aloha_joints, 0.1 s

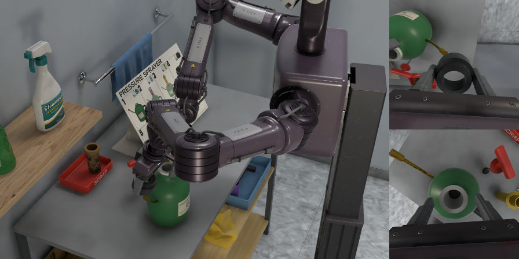R joints 103 12 -122 108 -51 -11 -26, 441 10 983, 25 14 -96, 48 -88 0, 79. L joints 107 52 -115 120 -64 -10 138, 471 182 1053, 28 -8 -96, 30 95 1, 66. Torso joints 849. Base. Camera 77 1443 2220, 16 -79 -60, -98 -20 1
[1.864, 0.912, -2.000, 2.089, -1.118, -0.171, 2.401, 0.60, 1.805, 0.214, -2.138, 1.882, -0.888, -0.197, -0.457, 0.72, 0.849, 0.000, 0.000, 0.000]

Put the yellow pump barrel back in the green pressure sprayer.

[1.863, 0.910, -2.000, 2.089, -1.118, -0.171, 2.402, 0.51, 1.867, 0.264, -2.132, 1.952, -0.906, -0.172, -0.429, 0.60, 0.849, 0.000, 0.000, 0.000]
